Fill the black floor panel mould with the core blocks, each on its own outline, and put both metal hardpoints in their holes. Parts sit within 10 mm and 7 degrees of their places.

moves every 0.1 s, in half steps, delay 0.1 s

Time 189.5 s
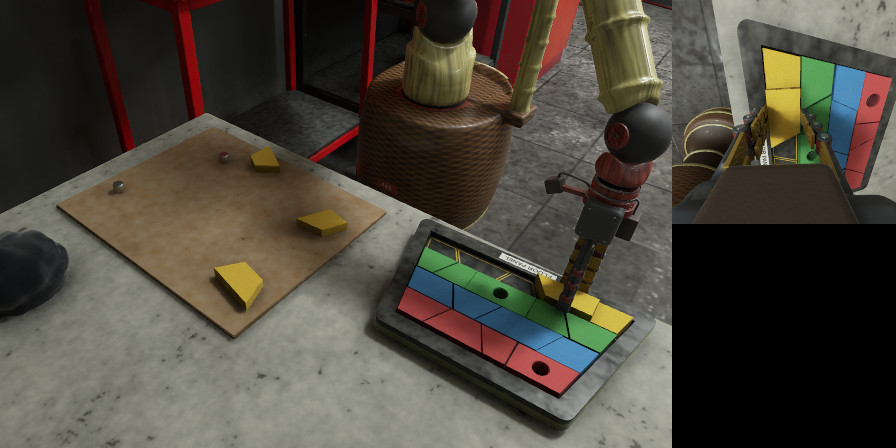C540 R599664409493599489443487419053e582527493

hold
hold
R499496503
R499486503
R497472505
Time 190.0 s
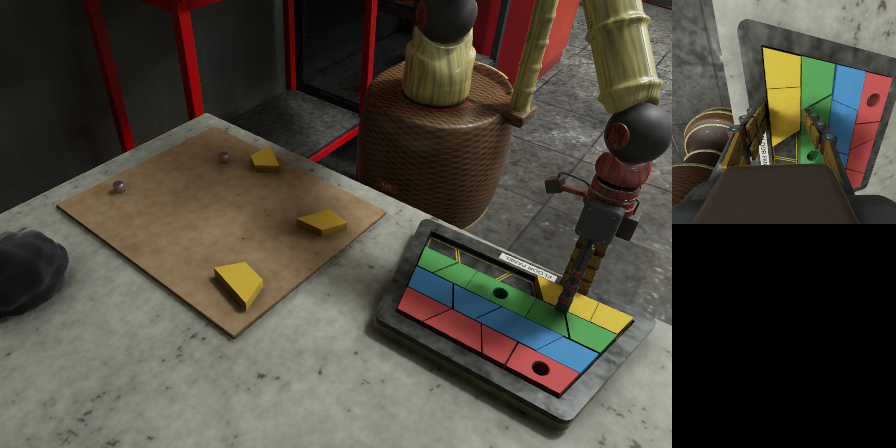C540 R599664409492599490443487419060e582526493

R482452516500502500500
R462444532500506500500
R436450549500508500500
R420468563502510499500
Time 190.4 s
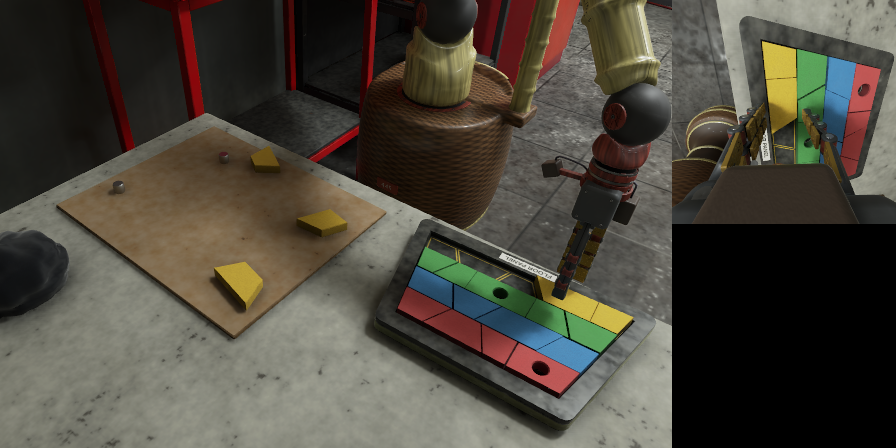C540 R594655412492599489441487421060e577519501

R410484570504512499500
R408494571504512499500
R408498571502512499500
R408498573502510499500
